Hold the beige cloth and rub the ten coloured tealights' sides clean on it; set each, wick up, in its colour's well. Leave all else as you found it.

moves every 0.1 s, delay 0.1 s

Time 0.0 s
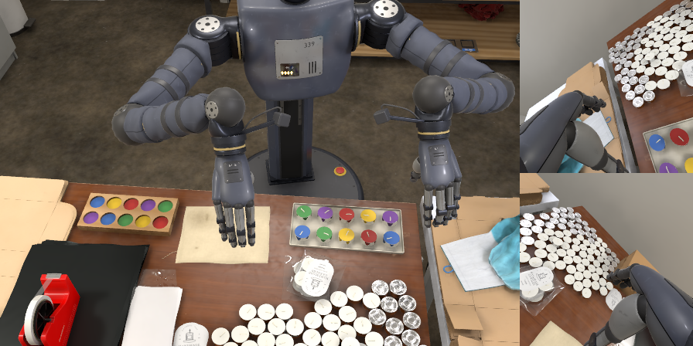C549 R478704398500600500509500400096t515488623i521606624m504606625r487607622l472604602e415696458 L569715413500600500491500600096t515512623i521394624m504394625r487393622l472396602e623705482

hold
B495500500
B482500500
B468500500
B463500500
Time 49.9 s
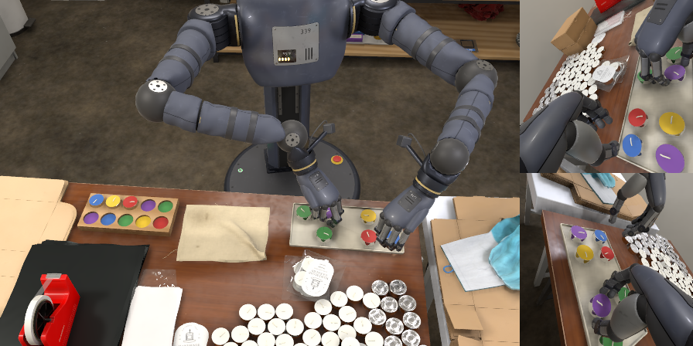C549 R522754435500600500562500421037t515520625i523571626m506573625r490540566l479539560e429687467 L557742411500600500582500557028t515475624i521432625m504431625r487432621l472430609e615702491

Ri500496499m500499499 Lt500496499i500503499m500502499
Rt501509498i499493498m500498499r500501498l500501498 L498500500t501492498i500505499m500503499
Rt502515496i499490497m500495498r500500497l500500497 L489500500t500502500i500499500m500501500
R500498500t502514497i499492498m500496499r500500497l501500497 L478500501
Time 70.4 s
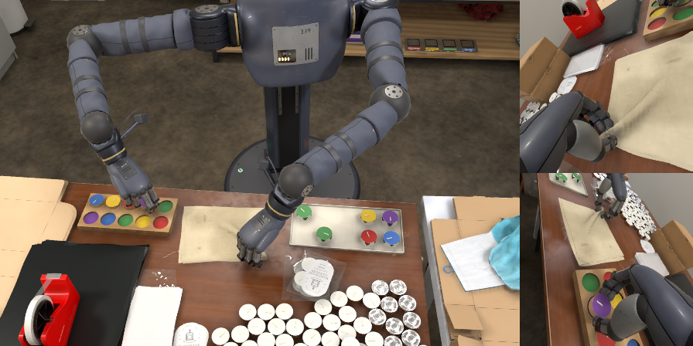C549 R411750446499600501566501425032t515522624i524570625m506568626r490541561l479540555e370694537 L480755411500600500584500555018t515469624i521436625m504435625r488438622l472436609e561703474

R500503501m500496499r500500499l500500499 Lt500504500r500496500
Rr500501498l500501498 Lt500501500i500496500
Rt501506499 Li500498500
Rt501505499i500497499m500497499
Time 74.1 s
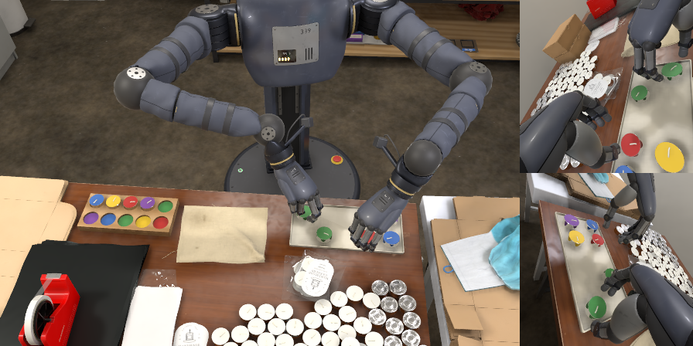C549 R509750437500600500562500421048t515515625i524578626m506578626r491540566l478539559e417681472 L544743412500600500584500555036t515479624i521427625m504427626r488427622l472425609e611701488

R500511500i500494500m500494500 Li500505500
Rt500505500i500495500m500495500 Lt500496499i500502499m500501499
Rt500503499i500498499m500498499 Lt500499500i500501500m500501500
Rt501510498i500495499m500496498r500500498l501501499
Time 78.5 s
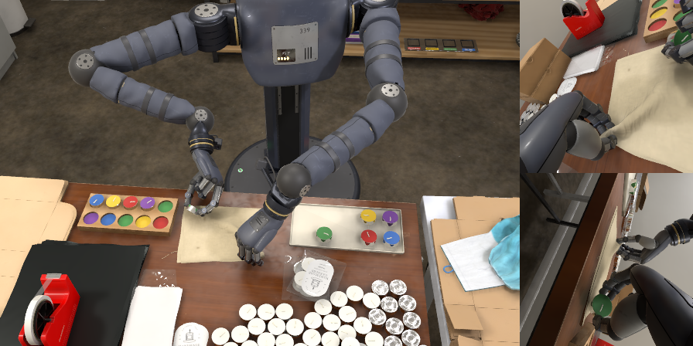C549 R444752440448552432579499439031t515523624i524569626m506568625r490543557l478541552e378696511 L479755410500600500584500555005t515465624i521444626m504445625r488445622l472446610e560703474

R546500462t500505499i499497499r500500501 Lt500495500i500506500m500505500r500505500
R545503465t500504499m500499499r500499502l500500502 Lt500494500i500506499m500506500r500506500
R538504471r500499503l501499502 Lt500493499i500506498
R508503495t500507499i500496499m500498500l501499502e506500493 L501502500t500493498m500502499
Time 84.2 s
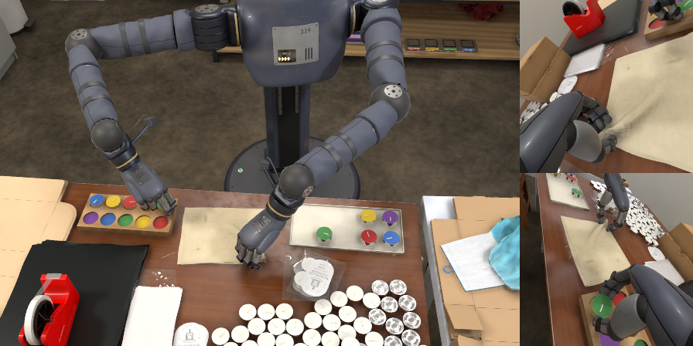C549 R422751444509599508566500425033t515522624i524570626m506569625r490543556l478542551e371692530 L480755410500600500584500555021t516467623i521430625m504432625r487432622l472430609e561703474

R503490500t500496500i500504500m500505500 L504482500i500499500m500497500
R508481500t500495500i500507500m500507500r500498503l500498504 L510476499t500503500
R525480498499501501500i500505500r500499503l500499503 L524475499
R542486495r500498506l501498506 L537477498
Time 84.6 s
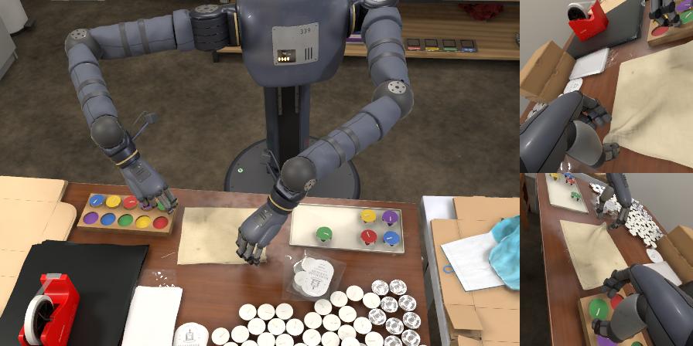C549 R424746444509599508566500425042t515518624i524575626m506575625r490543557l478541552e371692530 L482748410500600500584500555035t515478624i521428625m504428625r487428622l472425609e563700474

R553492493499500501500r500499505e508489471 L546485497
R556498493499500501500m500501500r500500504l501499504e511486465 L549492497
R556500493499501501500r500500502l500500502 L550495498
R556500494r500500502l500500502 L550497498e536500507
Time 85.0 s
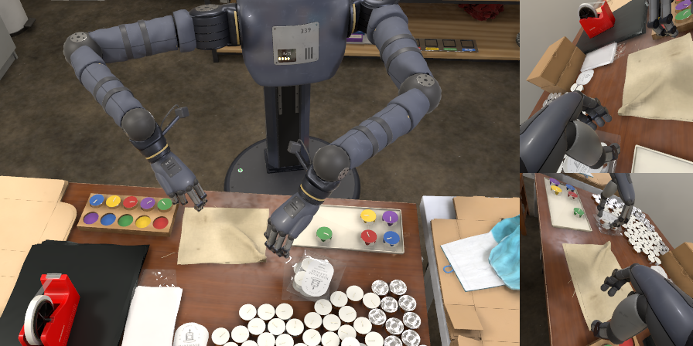C549 R444743442507600506565500424047t515516624i524578626m506578625r490541563l479539558e375688518 L500741409500600500584500555036t515479624i521428625m504427625r487427622l472425609e579697475

R557500494499501501500 L550497497e535500510
R557500494 L550498497e533501511
R557500494r500499501 L550498497e531501512
R556500493499501501500 L550497497e528501512
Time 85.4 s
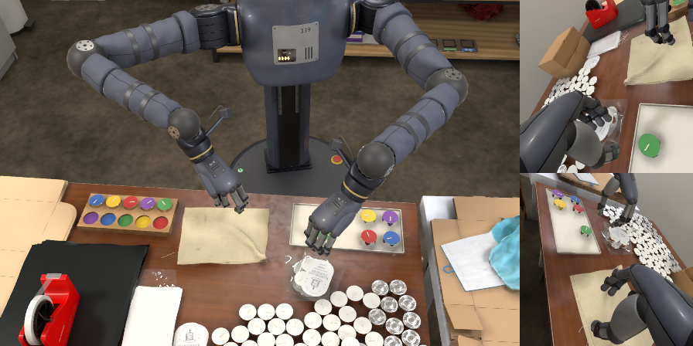C549 R469743440505600505564501423048t515516624i524578626m507578625r490541565l479539560e385682500 L522740408500600500584501555036t515479624i521428625m504427625r487427622l472425609e595698479

R556500493 L550497497e526499512
R556500494499501501500 L550498498
R556500494 L550497497
R556500493498501500500e549494468 L550497497
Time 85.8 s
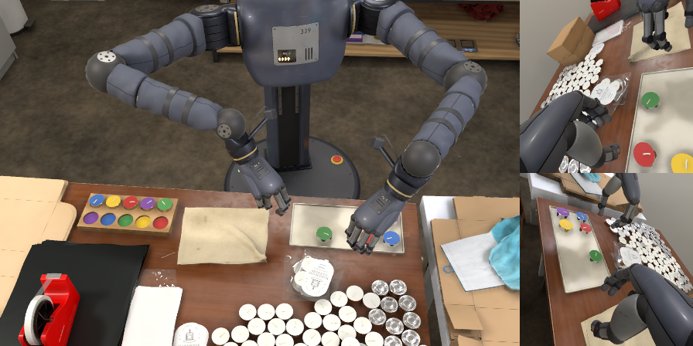C549 R493743437504600504563501423048t515516624i524578626m507578625r490540566l479539560e402678482 L544739408500600500584500555036t515479624i521428625m504427625r487427622l472425609e607698485

R556500493 L550497497
R556499494499500501500 L550497498
R556500494499501501500 L550497498
R556500493e555499484 L550498497
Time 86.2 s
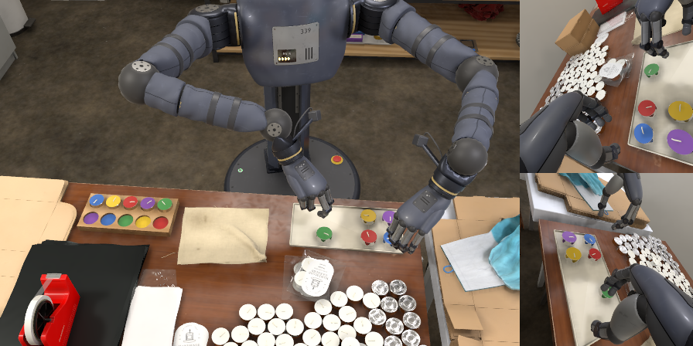C549 R518743435503600503563501422048t515516624i524578626m507578625r490540566l479539560e424677470 L566737407499600500584501555036t515479624i521428625m504427625r487427622l472425609e615699491

R556500493499501500500e556499488 L549497497
R556500494498500501500e556502492 L548497497
R555503494498500501500e557508495 L540497498
R552507494499501501500e554511499 L530498499
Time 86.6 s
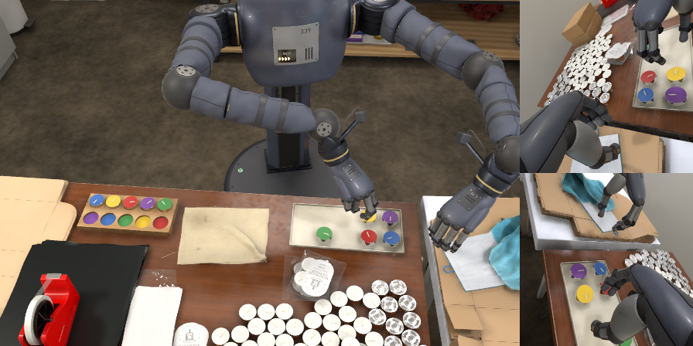C549 R543743432501600502562500422048t515516624i524578626m507578625r490540566l479539560e449677465 L587736406499600500584501555036t515479624i521428625m504427625r487428622l472425609e619698494

R539514495e542512501 L516498499
R524519497499500500500e525517501
R510514498e511519499
Re500512499
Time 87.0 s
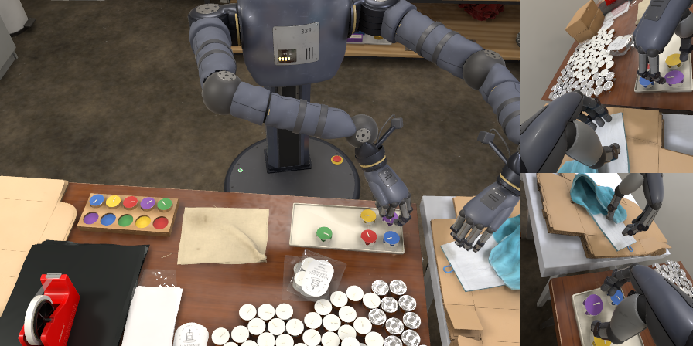C549 R560749430500600501562501421048t515516624i524578626m507578625r490540566l479539560e467683465 L596736406499600500584501555036t515479624i521428625m504427625r487428622l472425609e619697494

hold
hold
hold
hold
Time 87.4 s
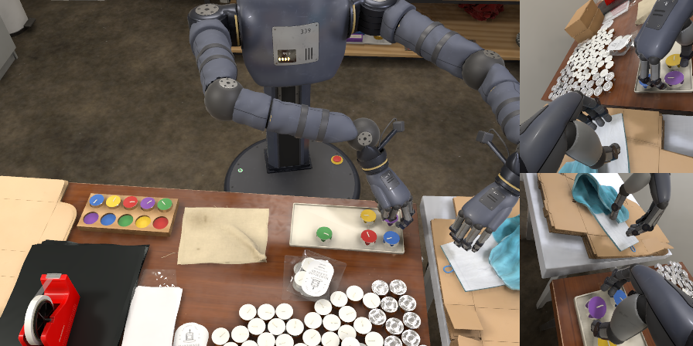C549 R561750430500600500562500421048t515516624i524578626m507578625r490540566l479539560e467686465 L595736406500600500584500555036t515479624i521428625m504427625r487428622l472425609e619697494

R499507500t500504500i500495500m500496500 Lt500496500i500503500m500504500r500505500l500504500
R500513500t500505500i500494500m500495500 Lt500495500i500504500l500505500
R500511500t500505500m500495500 Li500504500m500505500
R500504500t500505500i500494500m500495500 Lt500496499i500502500m500501500
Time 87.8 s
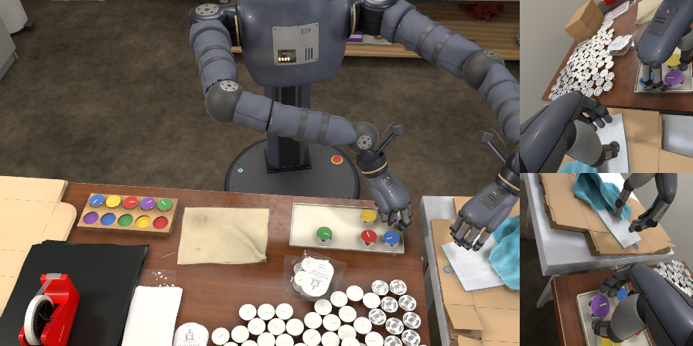C549 R561753430500600500562500421040t515519624i524574626m506575625r490540566l479539560e467688465 L595736406500600500584500555029t515475624i521431625m504431625r487432622l472429609e619697494

R500501501t500504500m500495500 Lt500499500m500501500
Rt501500500i500499500m499500500 Lt500495499i500502500m500501500
Rt501506499i499496499m500498499r500500499l500500499 Lt500502500i500499500m500499500
Rt501513497i499494498m500496498r500500497l500500497 Lt500497500i500502500m500501500
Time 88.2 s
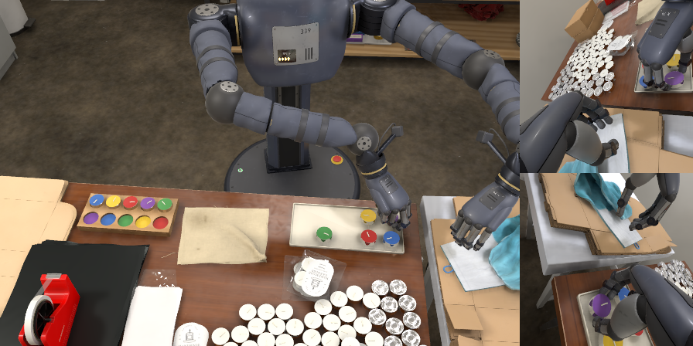C549 R561754430500600500562500421034t515521625i524570626m506571625r490540566l479539560e467688465 L595736406500600500584500555023t515471624i521433625m504433625r487432622l472430609e619697494

Rt501517496i499492498m500493498l501500497 Lt500503501i500499500
R499498500t501513497i499493498m500496499r500500497 L498500500m500501500
R499492500498500501500t501513497i499491498m500494499r500500497l501501497e498501500 L486500501i500499500
R497485500497500503500e496501500 L472501502t500501500e500499499
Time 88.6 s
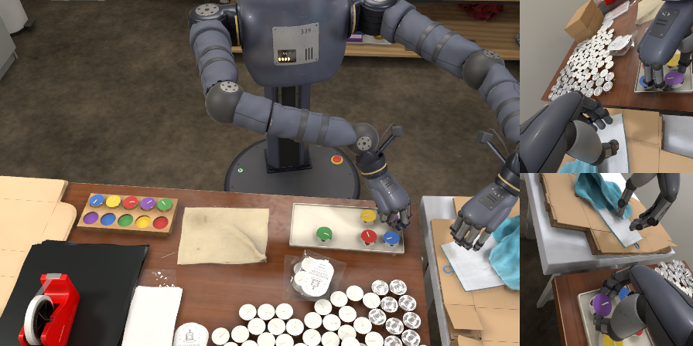C549 R561753430500600500562500421031t515524624i524570625m506569624r491540563l479539557e467688465 L595736406500600500584500555026t515473624i521432625m504433625r487432622l472430609e619697494

R487479500494498506500t502514497r500500497 L459501502
R475477499491497509500r500500497l500500498 L450500503
R462485499490497511500 L446502504
R453494498490497511500r499501498l500500498 L446502503
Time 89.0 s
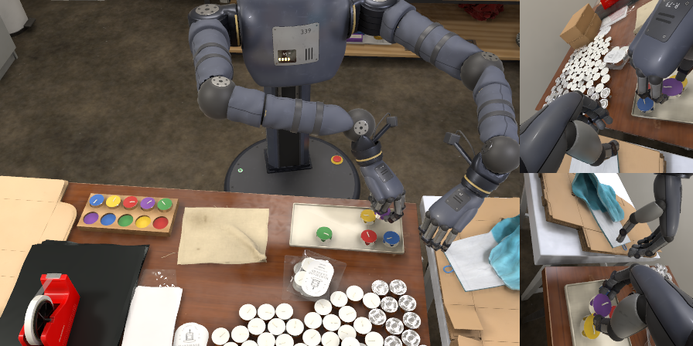C549 R553745430490599489564498423030t515524624i524570625m506569625r491540559l479540553e464684464 L576736406500600500584500555026t515474624i521432625m504433625r487432622l472430609e618698493

R449499497490496511500t501513497i499492498l500501498e465485501 L446502502e485498488
R448501497490496511500e465485503 L446501502
R449501498490497510500t501512498i499493499m500496499r500501499e467489504 L447501503
R449501498490497510500l500501499e466490506 L447502504
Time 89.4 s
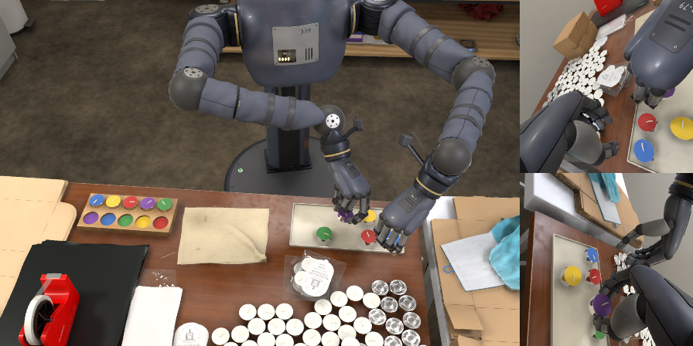C549 R530744427476593473569496427030t515524624i524570625m506569625r490541557l479541552e449678464 L553737407500600500584500555026t515474624i521432625m504433625r487432622l472430609e611697488

R449501497491497511500r500501499e466492507 L447501503
R449502497491497511500t502511498r500501499e465492509 L447501503
R449501497490497510500t501509498i499495499m500497499r500501499e465492511 L447501503
R448501498490497511500t501507498r500501499e466495512 L447502502500499500500
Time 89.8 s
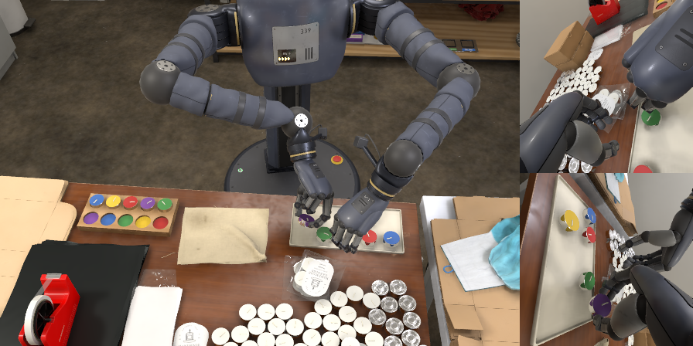C549 R508744425464583458572496431031t515524624i524570626m506569625r490542556l478542551e434674467 L530738408500600500584500555026t515474624i521432625m504433625r487432622l472430609e601697482

R448501498490497511500t501506499i499496499m500498499r500501500e467499513 L447502503
R449503497490497510500t501506499l500500501e466500515 L447501503
R449503497490497510500t501509499i499495499m500497499e465503517 L447501503
R450503498490497511500t501511498i499494499e461514519 L447503503
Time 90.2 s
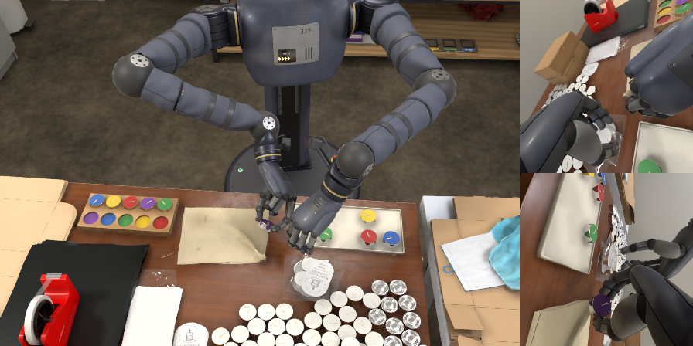C549 R485745423455570444576497435032t515523624i524570625m506569625r490543556l478542551e418673473 L506739408500600501583499555026t515474624i521432625m504433625r487432622l472430609e586696476

R457503498490497511500m499496499e465520518 L448508502
R466504498491497510500e472523516 L452516502
R481503499494498507500t501509498l500500499e483516510 L464527502
R493502500497499504500m500497499e495507503 L476535501
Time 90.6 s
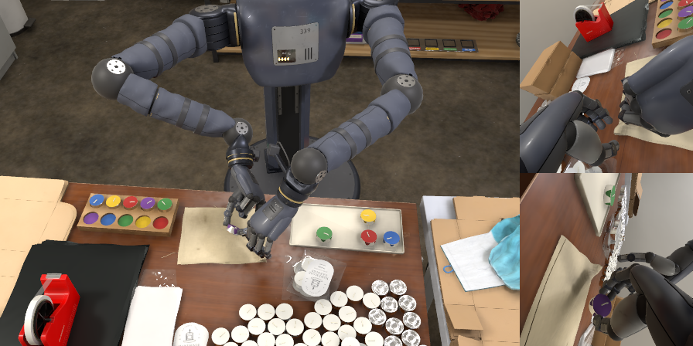C549 R467746422449554433579500439031t515524624i524570626m506569625r490543556l478542551e403681481 L485744409500600501583499555026t515474624i521432625m504433625r487432622l472430609e567696474

R500503500t501508498i499495499 L489531501
R501506500 L497521501
R500508500 L500510500
R500510500t500509498i500494499e500512499
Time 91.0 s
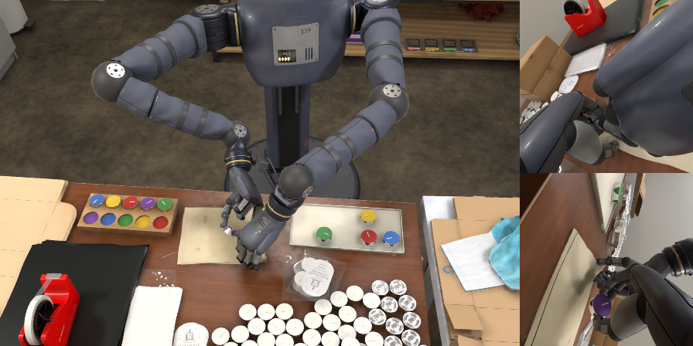C549 R467747421448552432580500440031t515523624i524570626m506569625r490543556l478542551e402683481 L480755409500600501583500556026t515474624i521433625m504433625r487432622l472430609e560703474

R500512500t501511498m500496499e500515499
R500512500i499493499e498513500
R500508500t501512498m500495499e499508500
Rt501511498
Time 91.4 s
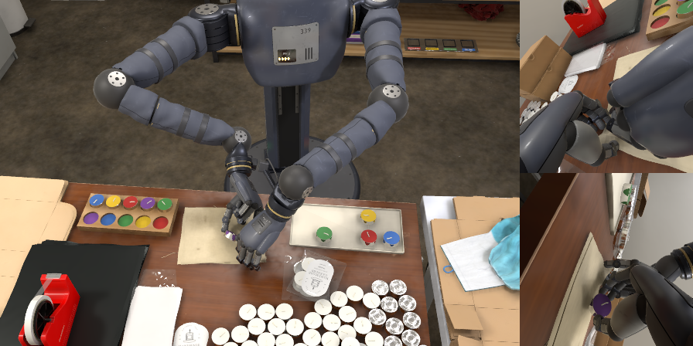C549 R467752422448552432580500440031t515524624i524570626m506569625r490543556l478542551e402688481 L480755409500600500583500555026t515474624i521433625m504433625r487432622l472430609e560703474

Rt501510498 Li500500501
Rt501508499i500495499m500497499
R497501502t501506499i500496499m501498499l501500501 L500501500t500496500i500503500m500504500r500505500l500505500
R483501514t501505499r500500501 Lt500495500i500506500
R467501528t501505499m500499499r500499502l501499502e465508533 Lt500495500i500506500m500505500r500506500l500506500
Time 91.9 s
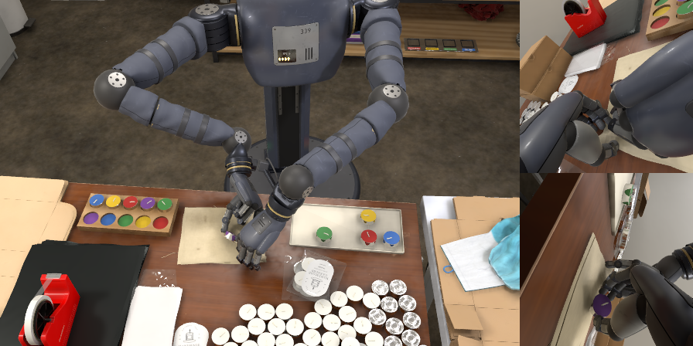C549 R466752422448552432580500440031t514523624i524570626m506569625r490543556l478542551e401689481 L480755409500600500583500555025t515473624i521433626m504434625r487433622l472431609e560703474

R458501534e456512547 Lt500495500i500506500m500505500r500506500l500506500
R457501534t502508499m500497499e458514556 Lt500496500i500507499m500505500r500506500l500506500
R458501533t502510498i499495499m500496499e462512561 Lt500496500i500506500m500505500r500506500l501506500
R464499528t502511498i499494499r499501499l500501499 Lt500495500i500506500m500505500r500506500l501506500
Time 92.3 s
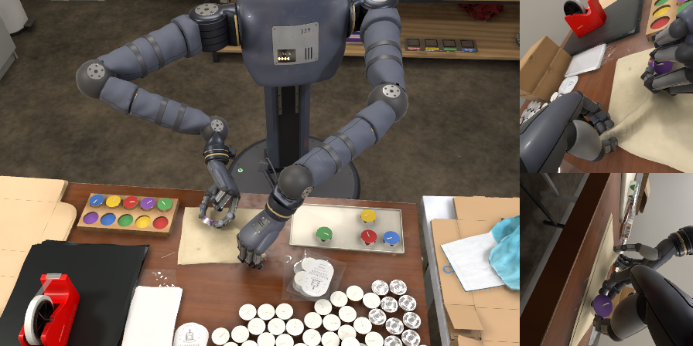C549 R450753435448552432580500440032t514523624i524569626m506569624r490542558l479541553e384693499 L480755409500600500583500555012t515467624i521441626m504440625r487441622l472439609e560703474

R494497504r499501498 Lt500495500i500506500m500505500r500506500l500506500
R527495478t501510498 Lt500495500i500507499m500505500r500506500l500506500
R545497464i499495499 Lt500494500i500507499m500505500r500506499l500506500
R547500464 Lt500493500i500507499m500505500
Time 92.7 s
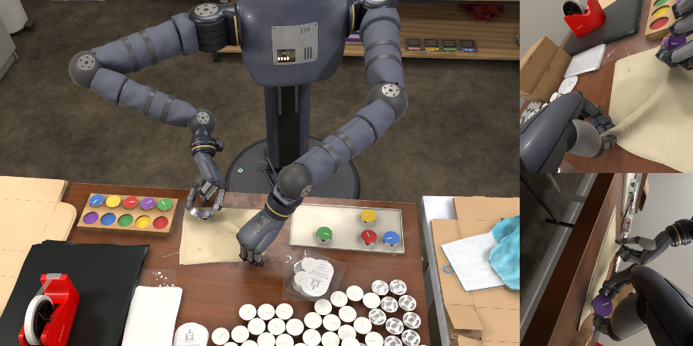C549 R447752437449552432580500440031t515523624i524569626m506569624r489543557l478542552e381694505 L480755410500600500583500555002t515464625i521447626m504446625r487449622l472446610e560703474

R545503466t501508499l500500499e543500449 Lt500497499m500506499
R539504470e539500460 Lt500492497m500503498r500501500
R508502494m500497500e508499492 Lt501484495i498508497m501505497l500501500
R474501521l501500500 Lt502477492i498511496m501505497
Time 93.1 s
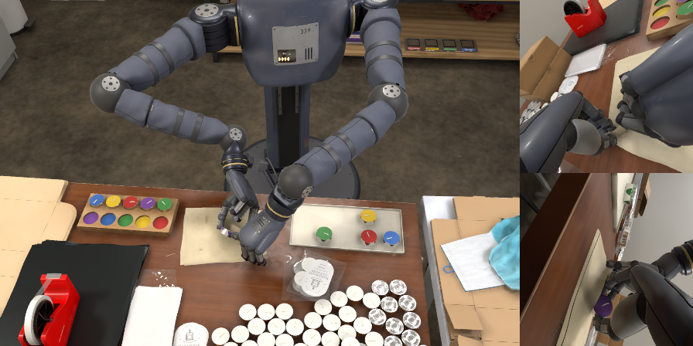C549 R466753423448552432580501439031t515523624i524569626m506569624r489543556l478542551e399694483 L480755409500600500583500555001t515465626i522449626m504449626r487453621l472450609e560703474

R455500535l501500501 Lt502475491i498512495m501506497
R452501536t501507499r500500501
R455501535t500506499i499496499m500498499r500499502l501499502 Lm500507497
R462500530t500505499r500499503l501499503
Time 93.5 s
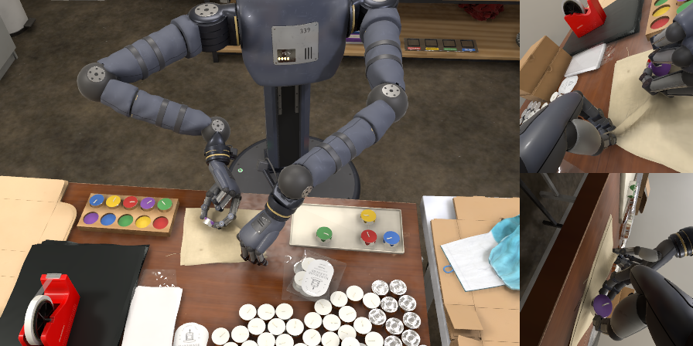C549 R451753434448552432580500440031t515523625i524569626m506569625r489543557l478542551e384695499 L480755409500600500583500555000t514463626i521448626m504448626r487453621l472451610e560703474

R493497505t500504499i500497499m500499500r500499503
R526495478t501505499m500498500l500499503e521495459
R545497464t501507499i500496500e536494437
R547500463t501509498i499495499m500496499l501500500e541499442
